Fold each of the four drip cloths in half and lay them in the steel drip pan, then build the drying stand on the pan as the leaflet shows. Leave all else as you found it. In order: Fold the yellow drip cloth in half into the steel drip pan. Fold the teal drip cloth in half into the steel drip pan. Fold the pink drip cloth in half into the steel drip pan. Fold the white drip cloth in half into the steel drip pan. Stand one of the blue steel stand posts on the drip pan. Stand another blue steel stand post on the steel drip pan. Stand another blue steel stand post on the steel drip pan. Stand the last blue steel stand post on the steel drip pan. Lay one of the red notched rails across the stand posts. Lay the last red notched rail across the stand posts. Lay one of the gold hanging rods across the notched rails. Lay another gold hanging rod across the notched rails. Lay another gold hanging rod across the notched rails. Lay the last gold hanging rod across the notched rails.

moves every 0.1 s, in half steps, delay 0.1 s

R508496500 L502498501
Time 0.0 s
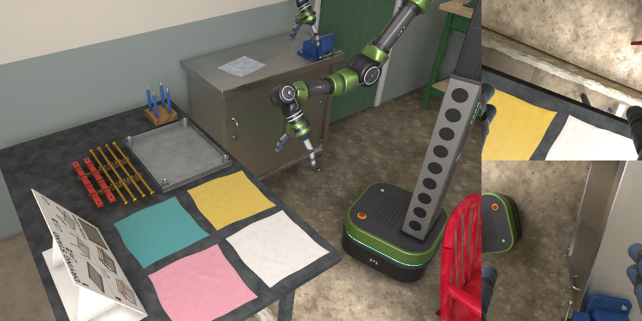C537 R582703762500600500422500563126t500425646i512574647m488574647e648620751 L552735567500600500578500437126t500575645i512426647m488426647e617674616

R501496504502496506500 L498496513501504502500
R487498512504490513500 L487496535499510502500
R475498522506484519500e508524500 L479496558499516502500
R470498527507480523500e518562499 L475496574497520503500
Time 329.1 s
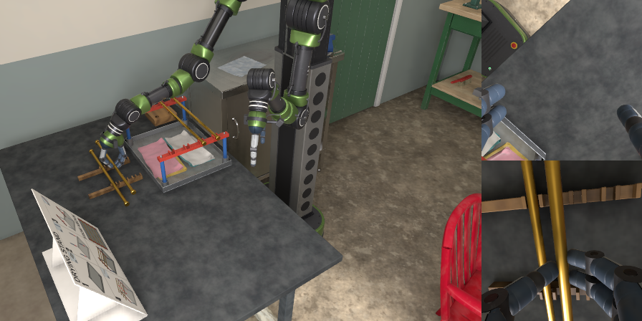C537 R374759590490599493583512555006t500489645i512513647m488512647e455693665 L514710540500600500481500402112t500566646i512436646m488436647e553715607

R506438505
R508432506
R513428509
R518424513
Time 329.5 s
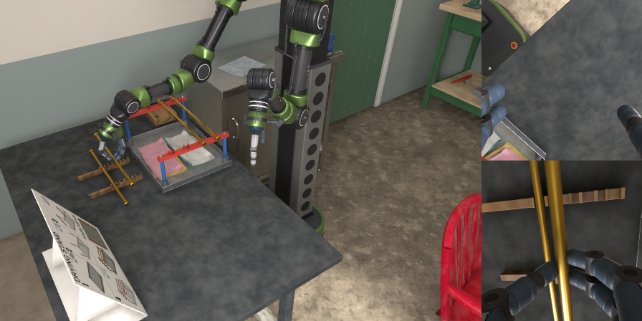C537 R375750591490599493583512555006t500489645i512513647m488512647e456695666 L514710540500600500481500402112t500566646i512436646m488436647e553715607

R523420516
R531422520
R536426523
R541432528
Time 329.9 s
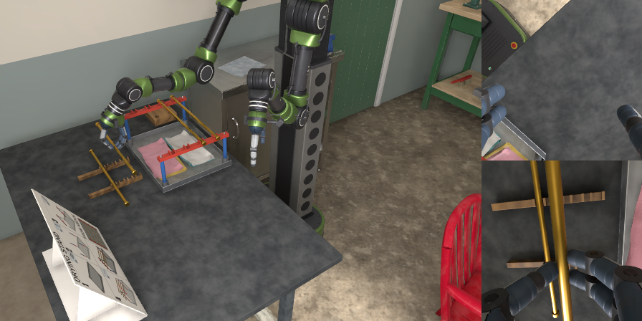C537 R380737594490599493583513555006t500489645i512513647m488512647e459698669 L514710540500600500481500402112t500566646i512436646m488436647e553715607

R549440534
R557446540500498500500
R567456545
R572466548
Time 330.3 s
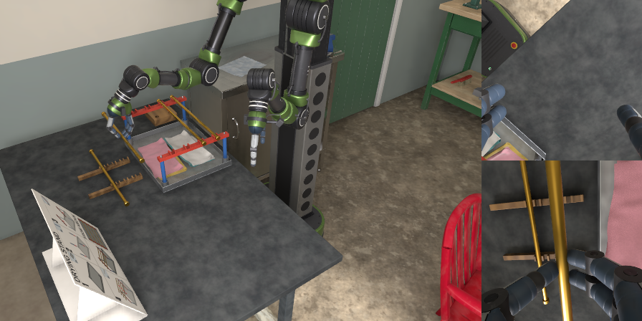C537 R389729600489599492582513555006t500489645i512513647m488512647e465702674 L514710540500600500481500402112t500566646i512436646m488436647e553715607

R575478549
R573488550
R572494548
R572496548
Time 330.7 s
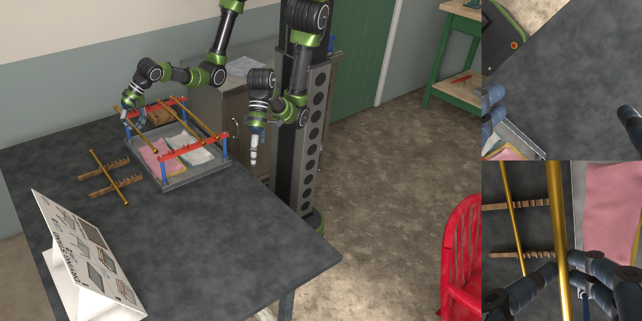C537 R399727607489599492582513555006t500489645i512513647m488512647e473708681 L514710540500600500481500402112t500566646i512436646m488436647e553715607

R572496546
R568496547
R565496546502500499500
R562500542
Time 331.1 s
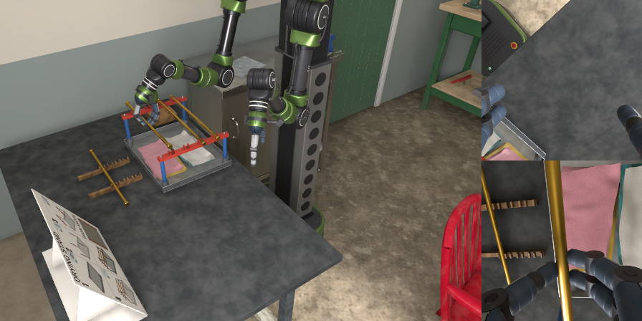C537 R411727615489599493582513555006t500489645i512513647m488512647e481712688 L514710540500600500481500402112t500566646i512436646m488436647e553715607

R557502538
R552508535
R547514532t500513494i500486494
R544520529
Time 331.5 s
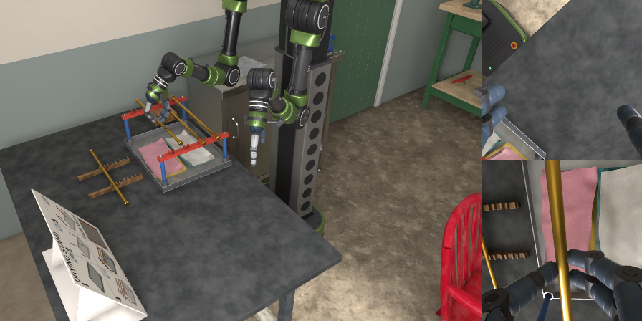C537 R419728620489599493582513556006t500489645i512513647m488512647e487714695 L514710540500600500481500402112t500566646i512436646m488436647e553715607

R539522526
R529516521
R518508513
hold
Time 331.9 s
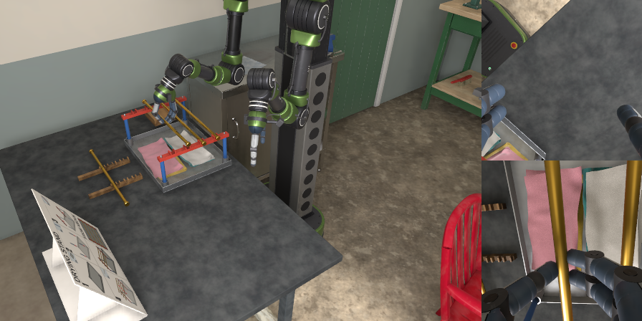C537 R425732624490599493582512556006t500489645i512512647m488512647e491715700 L514709540500600500481500402112t500566646i512436646m488436647e553715607

hold
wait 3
R502498501
R502500501
hold
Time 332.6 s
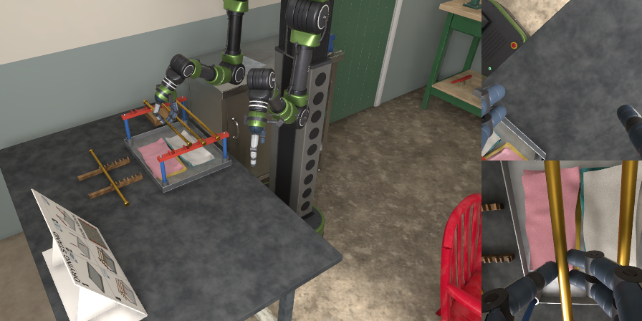C537 R425732624490599493582512556006t500489645i512512647m488512647e492715700 L514710540500600500481500402112t500566646i512436646m488436647e553715607

hold
hold
R501498502
R498502501
R498504501
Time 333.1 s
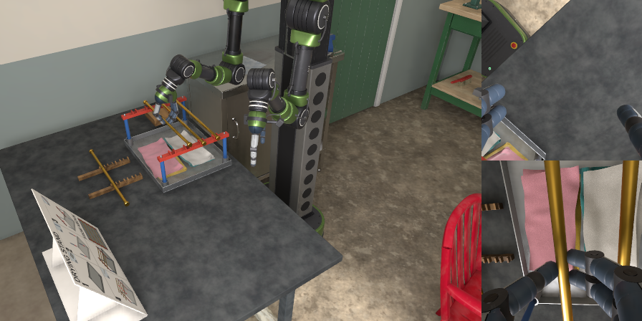C537 R425732624490599493582512556006t500489645i512512647m488512647e492715701 L514710540500600500481500402112t500566646i512436646m488436647e553715607

R499506502498500501500
R501504502
R501506504
R502506501
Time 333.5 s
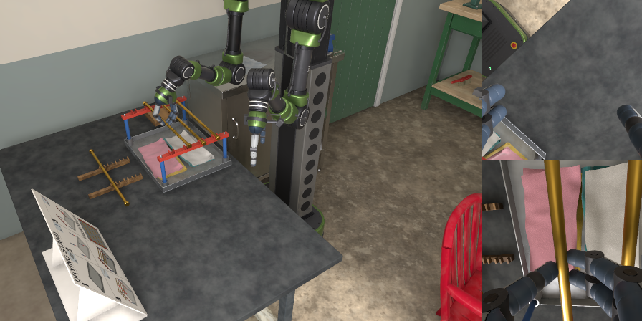C537 R424734624490599493582513556006t500489645i512512647m488512647e492715701 L514710540500600500481500402112t500566646i512436646m488436647e553715607

R502506501
R502504501
R501504502
R501504502
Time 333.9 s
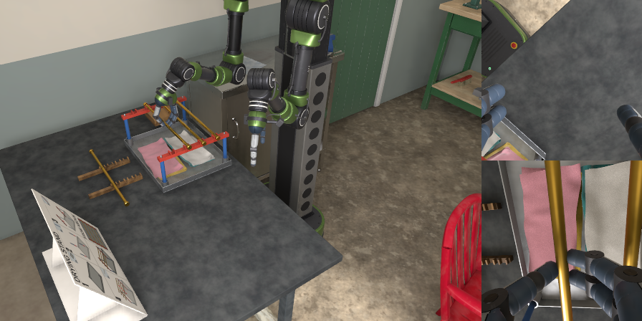C537 R424736624490599493582513555006t500489645i512513647m488512647e492715702 L514710540500600500481500402112t500566646i512436646m488436647e553715607

hold
R502502501
hold
R503500503
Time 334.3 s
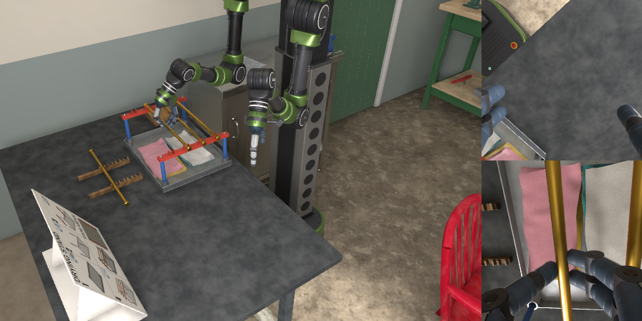C537 R424736624489599493582513555006t500489645i512512646m488512647e493715702 L514710540500600500481500402112t500566646i512436646m488436647e553715607

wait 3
R501500502t500507497i500493497m500493497
Rt500501500i500500501m500500501
Rt500499500i500502500m500502500
R501498502t500498500i500503500m500503500
R501490502t500496499i500504499m500504499
R501480502t500495500i500505500m500505500
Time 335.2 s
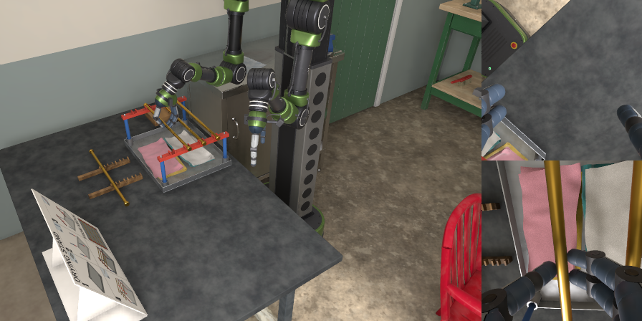C537 R424736624490599493582513555011t500486645i512514647m488514647e493715702 L515710540500600500481500402112t500566646i512436646m488436647e553715607

R501468502t500495500i500503500m500504500
R502462501i500502500
R502462501
R502466501
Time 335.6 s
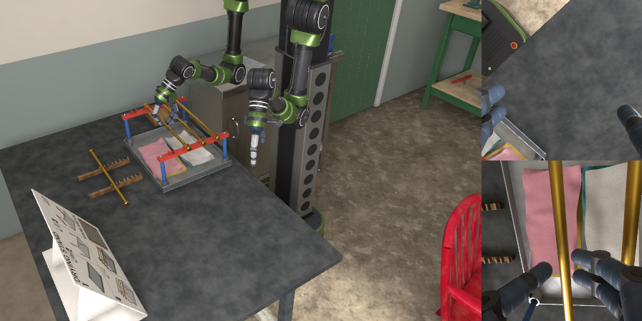C537 R424732624490599493582513555020t500481645i512518646m488518647e491715700 L514710540500600500481500402112t500566646i512436646m488436647e553715607

R501476502
hold
hold
hold
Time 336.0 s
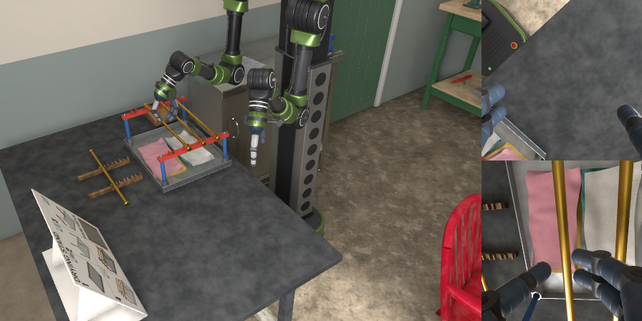C537 R424728624490599493582513555021t500481645i512518646m488519647e491715699 L514710540500600500481500402112t500566646i512436646m488436647e553715607

hold
R491496496
R480492489499500502500t500499500m500499499
R470490482497502503500t500502500i500498500m500496499
R464490477495502506500t500501501i500499500m500499500
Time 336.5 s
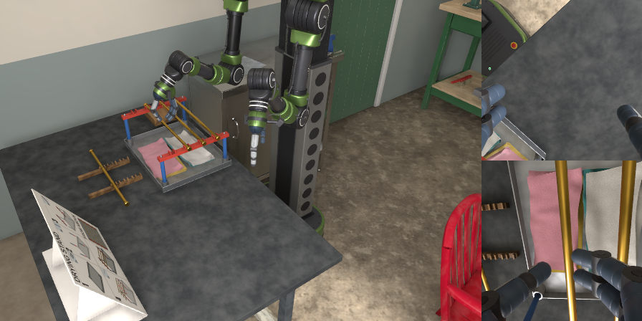C537 R423728623489599492582513556021t500480645i512518646m488518646e489715697 L515709540500600500481500402112t500566646i512436646m488436647e553715607

R459492474t500503499i500497499m500497499
R455494473497500505500t500499500i500501500m500501500
R452496470t500500501i500500501
R447500469499500502500t500499501i500500501m500501501
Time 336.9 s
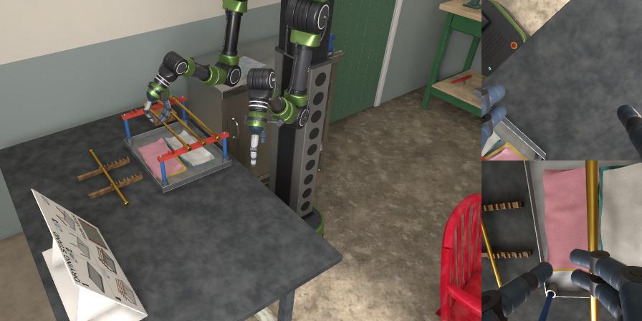C537 R416727618487599491582516555017t500482645i512517646m488516646e485713692 L514710540500600500481500402112t500566646i512436646m488436647e553715607

R442502465
R439504463t500501499
R436504460t500501500
R436506460
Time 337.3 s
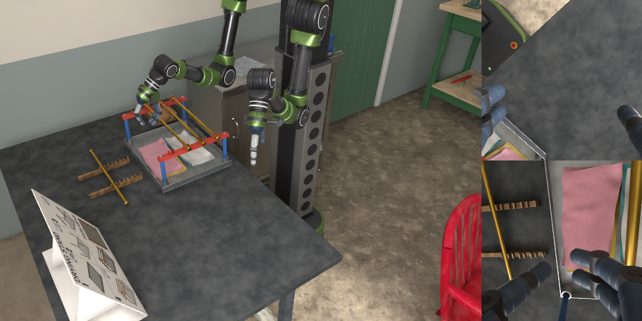C537 R406727612486599491582517555018t500482645i512517647m488517647e478711686 L514710540500600500481500402112t500566646i512436646m488436647e553715607

R434508459
R432510459
R432512457
R432514457m500499500
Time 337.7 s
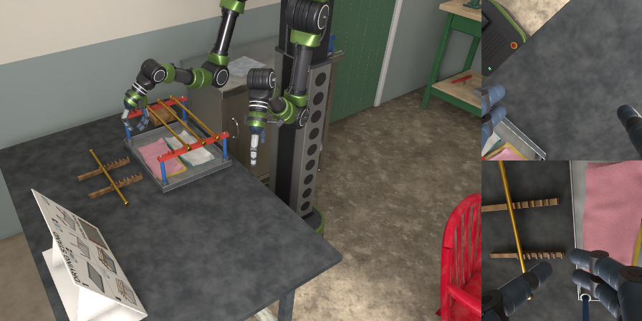C537 R395729604486599491582516555017t500482646i512517647m488517647e470706679 L514710540500600500481500402112t500566646i512436646m488436647e553715607

R434516459
R435518461
R439518461
R444520464
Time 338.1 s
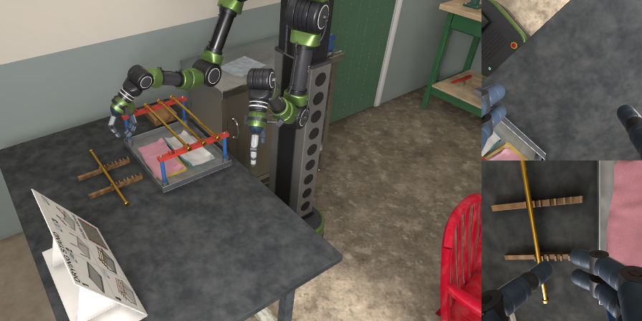C537 R384732597486599491582516555017t500482646i512517647m488516647e463701672 L514710540500600500481500402112t500566646i512436646m488436647e553715607

R446522465
R449528467
R451536468
R454546472
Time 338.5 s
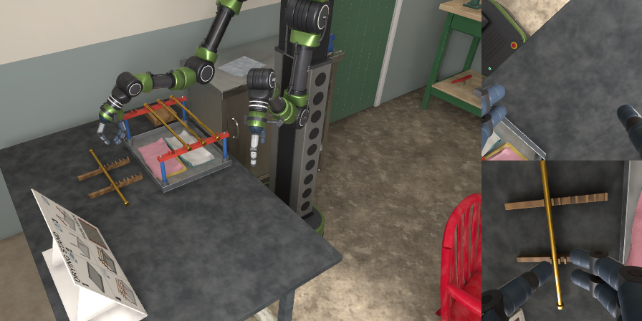C537 R375736591486599491582516555017t500482646i512517647m488516647e456695667 L514710540500600500481500402112t500566646i512436646m488436647e553715607

R462554476
R470556482
R482556488
R490552495
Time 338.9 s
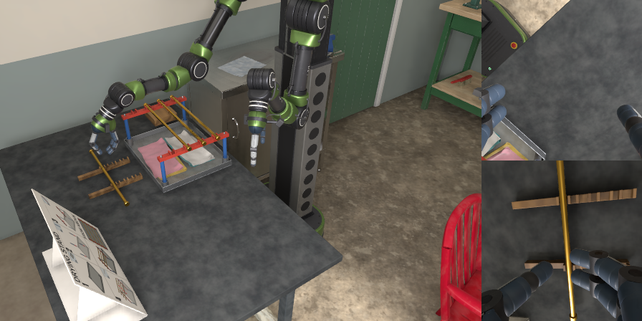C537 R368745587486599491582516555017t500482646i512517647m488516647e451689662 L514710540500600500481500402112t500566646i512436646m488436647e553715608

R496552499
R498548499
R500546500
R501540502
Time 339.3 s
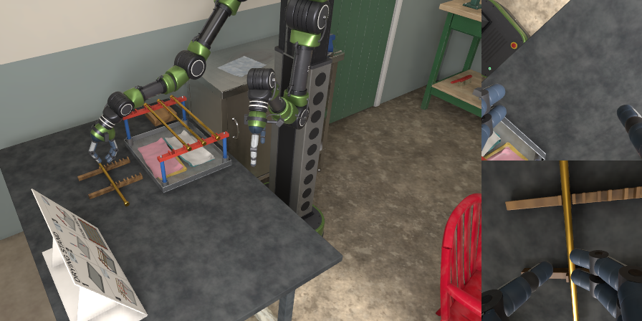C537 R367755586486599491582517554017t500482646i512517647m488516647e450687661 L515710540500600500481500402112t500566646i512436646m488436647e553715608

R502526501
hold
hold
hold
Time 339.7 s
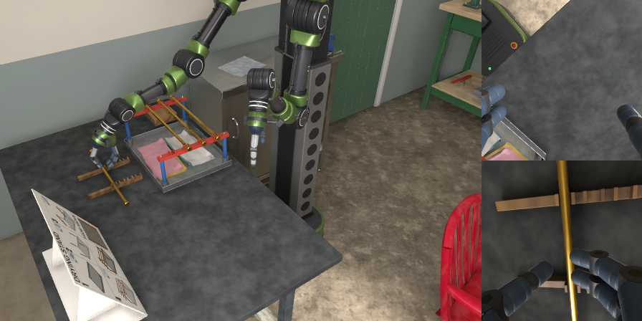C537 R367758586486599490582517554017t500482646i512517647m488516647e449686660 L514710540500600500481500402112t500566646i512436646m488436647e553715608

R501500504
R501508504e495506497 L501508502e498510499
R501524504e495520497 L501524502e499526498
R501538502e497536497 L501540502e498540499
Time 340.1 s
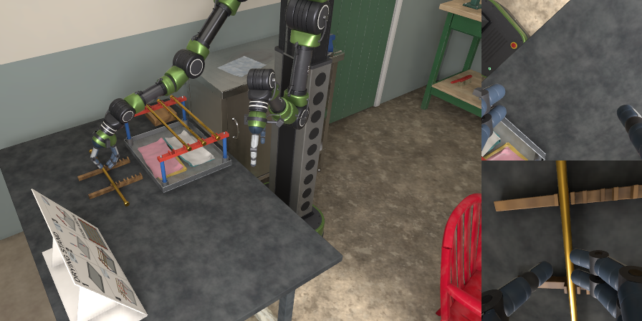C537 R367760586486599490582517555017t500482646i512517647m488516647e449687660 L514711540500600500481500402112t500566646i512436646m488436647e553716608

R501542502e497542497 L501542502e497546497
R501530502e498532499 L501532502e497536497
hold
hold
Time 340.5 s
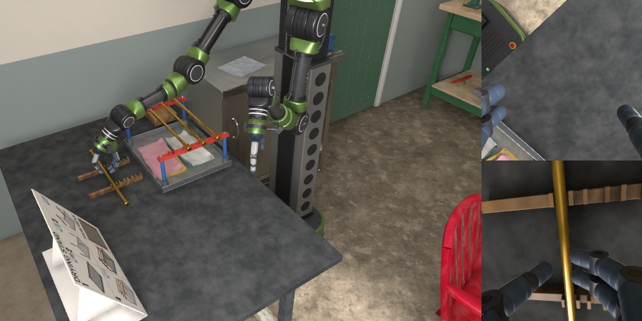C537 R367766586486599490582517555017t500482646i512517647m488516647e449694660 L514717540500600500481500402112t500566646i512436646m488436647e553722607

hold
hold
R502508501
R502516501
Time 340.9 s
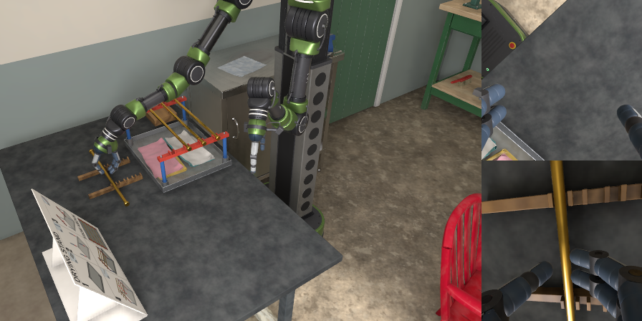C537 R367766586486599490582517554017t500482646i512517647m488516647e449694660 L514717540500600500481500402112t500566646i512436646m488436647e553722607

R502522501
R503522503
R502518501
R502516501
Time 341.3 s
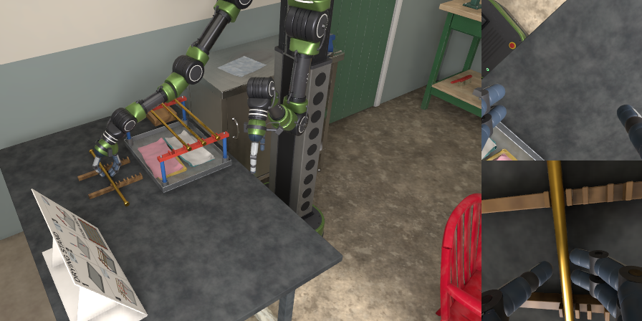C537 R367770586486599490582517554017t500482646i512517647m488516647e448692659 L514717540500600500481500402112t500566646i512436646m488436647e553722607

R501510502
R501508502
hold
hold
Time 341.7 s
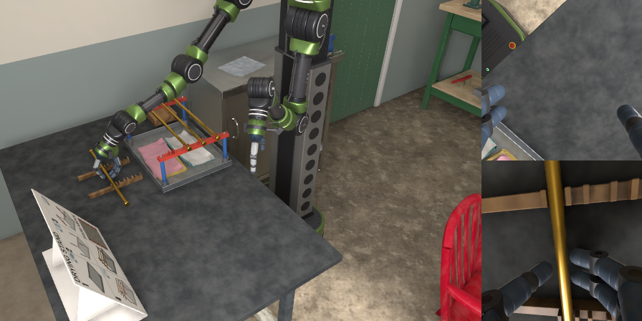C537 R367772585486599490582517555017t500482646i512517647m488516647e447690658 L514717540500600500481500402112t500566646i512436646m488436647e553722607

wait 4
R503496503
hold
hold
hold
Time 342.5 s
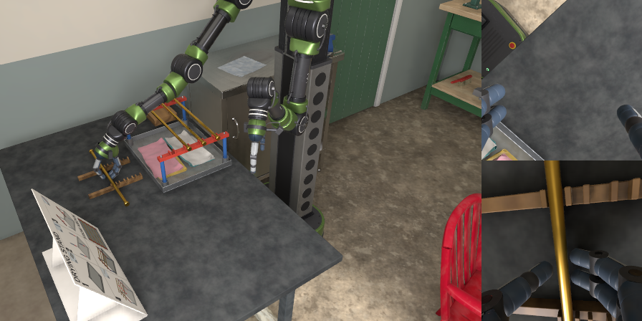C537 R367772585486599490582517555017t500482646i512517647m488516647e447691658 L514717540500600500481500402112t500566646i512436646m488436647e553722607

R501498504
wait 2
Rt500506500i500494500m500494500
hold
Rt500506500i500494500
Rt500506499i500499499m500499499
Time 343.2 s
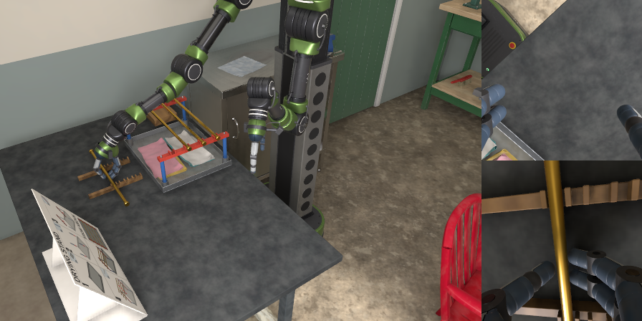C537 R367772586486599490582517555010t500487646i512513647m488513647e447691658 L514717540500600500481500402112t500566646i512436646m488436647e553722607

Rt500506497i500494497m500494497
Rt500512494i500490495m500489495
Rt500516492i500486494m500485494
R503496503
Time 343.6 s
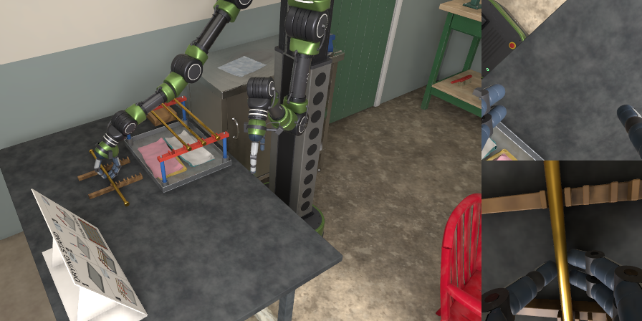C537 R367772586486599490582517555007t500489645i512513646m488512647e447690658 L514717540500600500481500402112t500566646i512436646m488436647e553722607

Rt500514493 L503498503
hold
hold
hold
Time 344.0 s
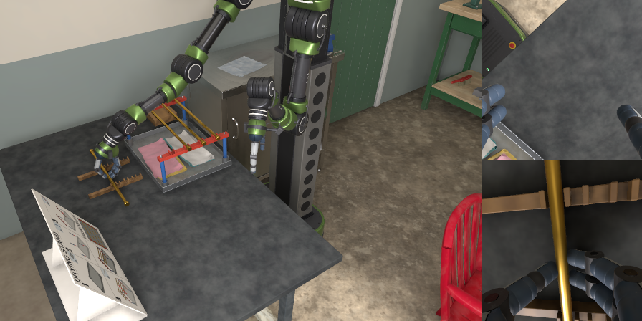C537 R367772586486599490582517555006t500489645i512512646m488512647e447691658 L514717540500600500481500402112t500566646i512436646m488436647e553722608

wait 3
R502492501
hold
hold
R501494504
hold
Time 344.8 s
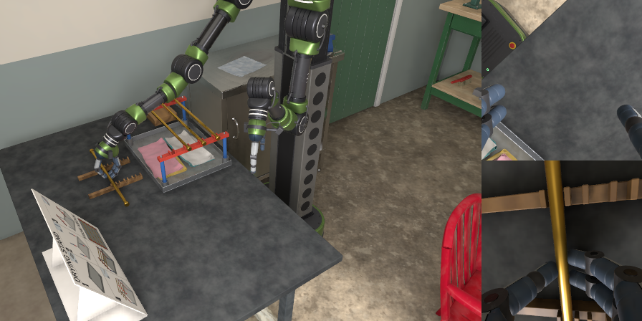C537 R367772586486599490582517555006t500489645i512512646m488512647e448691659 L514717540500600500481500402112t500566646i512436646m488436647e553722608

hold
R502490501
R502486501
R502480501
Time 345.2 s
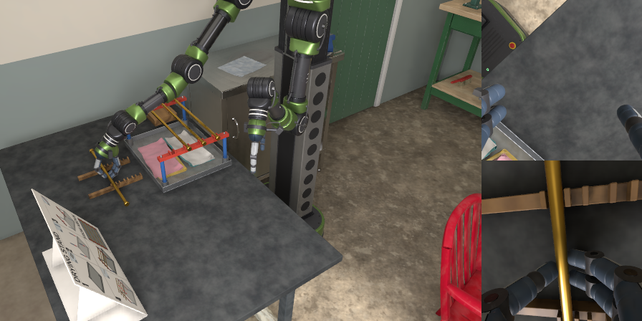C537 R367771586486599490582517555006t500489645i512512646m488512647e448691659 L514717540500600500481500402112t500566646i512436646m488436647e553722608

R503474503
R501466504
R501456504
R501452504
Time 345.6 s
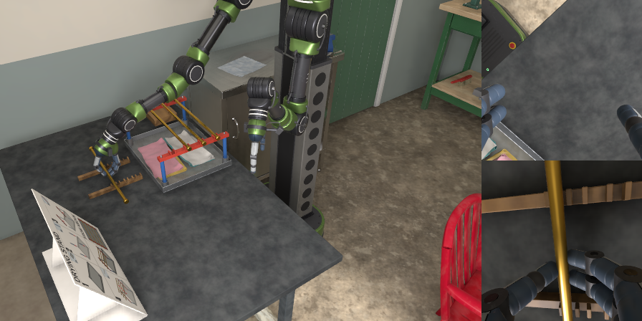C537 R367766586486599490582517554006t500489645i512512646m488512647e449693660 L514717540500600500481500402112t500566646i512436646m488436647e553722608

R503452503
R503450503
R505446503
R506442505
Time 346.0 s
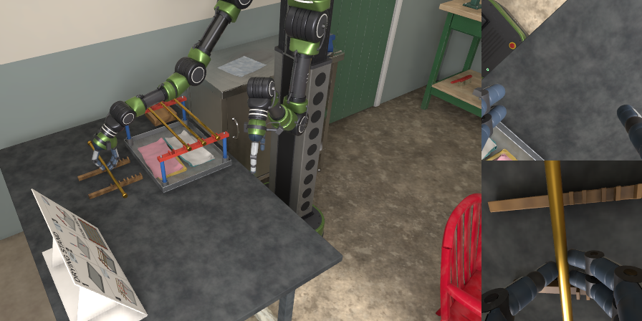C537 R367760586486599490582517554006t500489645i512512646m488512647e451696662 L514717540500600500481500402112t500566646i512436646m488436647e553722608

R506438507
R511434509
R516432512
R526428518
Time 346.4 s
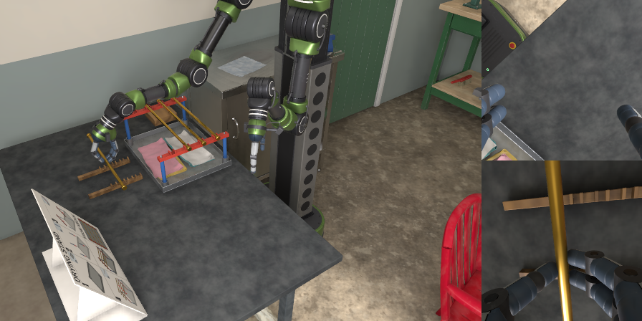C537 R369749587486599490582517554006t500489645i512512646m488512647e453698663 L514717540500600500481500402112t500566646i512436646m488436647e553722608

R533426522
R541428528
R546432530
R549440534
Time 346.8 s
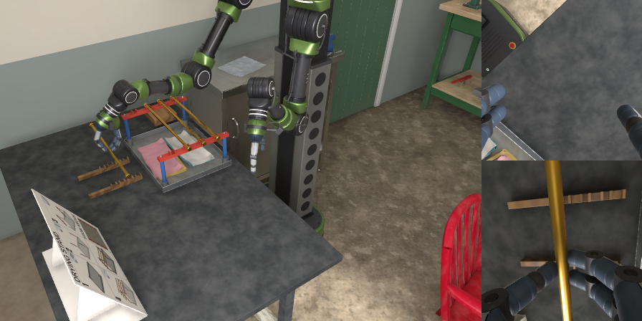C537 R374739591486598490582517554006t500489645i512512646m488512647e457703667 L514717540500600500481500402112t500566646i512436646m488436647e553722608

R552446535501500498500
R555454540
R560458543503498495500
R565464544503498495500
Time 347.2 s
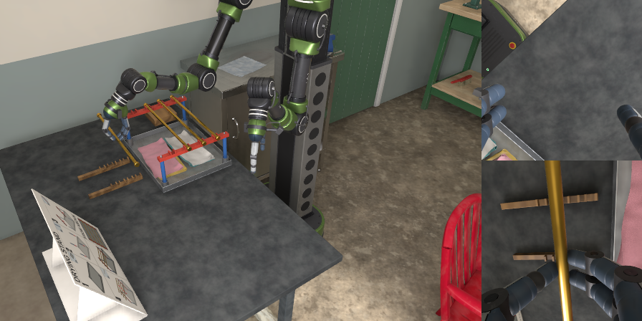C537 R384730597487599491582516555006t500489645i512512646m488512647e462707671 L514717540500600500481500402112t500566646i512436646m488436647e553722608

R567472545505498494500
R567480545
R567486545
R565492544501500498500
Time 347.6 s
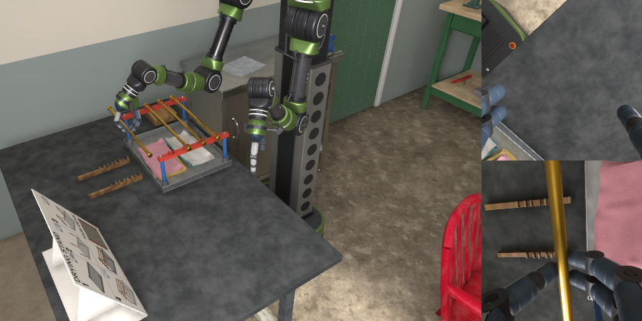C537 R395727605489599492582514556006t500489645i512512646m488512647e467712676 L514717540500600500481500402112t500566646i512436646m488436647e553722608

R562496542
R559500539
R554504536t500513495i500486495m500485494
R549510532
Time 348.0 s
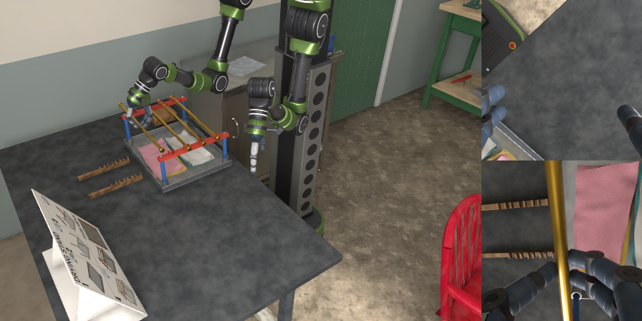C537 R405728611489599492582513556006t500489645i512512647m488512647e474716682 L514717540500600500481500402112t500566646i512436646m488436647e553722607

R544516529
R539520526
R534520524
R523514516
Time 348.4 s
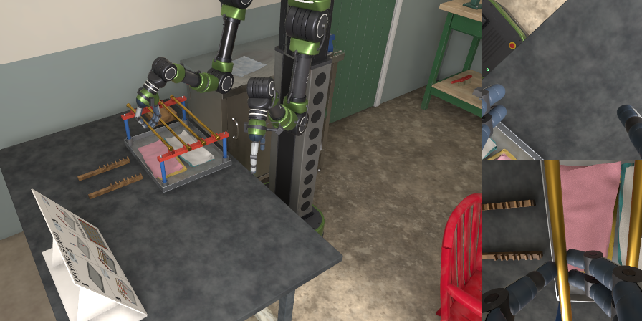C537 R411731615489599492582513556006t500488645i512512647m488511647e479719687 L514717540500600500481500402112t500566646i512436646m488436647e553722607

hold
hold
hold
R501496502
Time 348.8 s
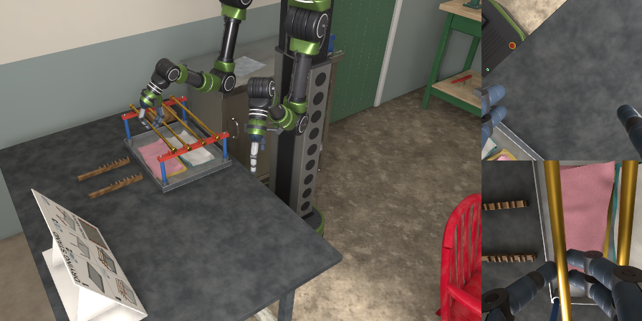C537 R411732615490599493582513556006t500488645i512512647m488511647e481719688 L514717540500600500481500402112t500566646i512436646m488436647e553722607

hold
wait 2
R501498502
hold
hold
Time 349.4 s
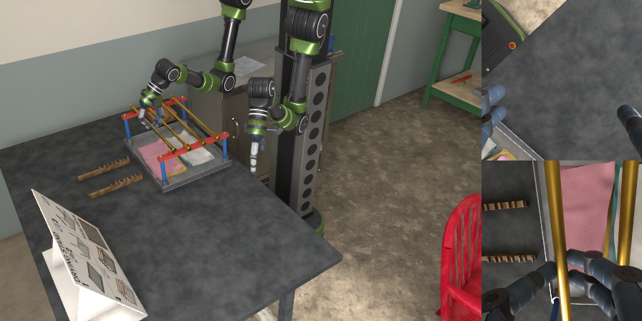C537 R411732615490599493582513556006t500488645i512512647m488511647e481719688 L514717540500600500481500402112t500566646i512436646m488436647e553722607

hold
R502500501
R502502499
R502504499502500499500
R500504500
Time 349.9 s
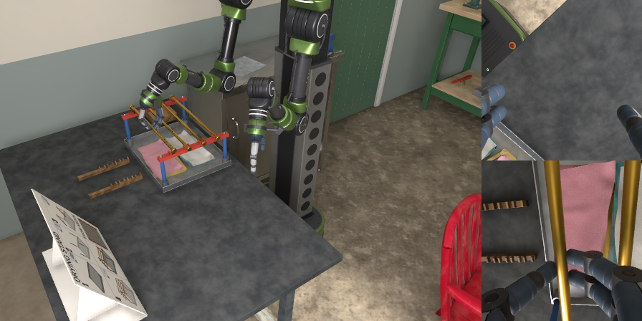C537 R411733615490599493582513556006t500488645i512512647m488511647e481719688 L514717540500600500481500402112t500566646i512436646m488436647e553722607

R501506502
R501506502
R503506503
R503504503
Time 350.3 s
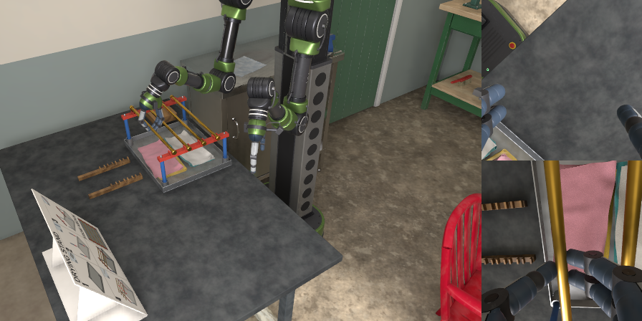C537 R411735615490599493582512556006t500488645i512512647m488511647e481719688 L514717540500600500481500402112t500566646i512436646m488436647e553722607

R502504501
R501504502
R501504502
R501502502
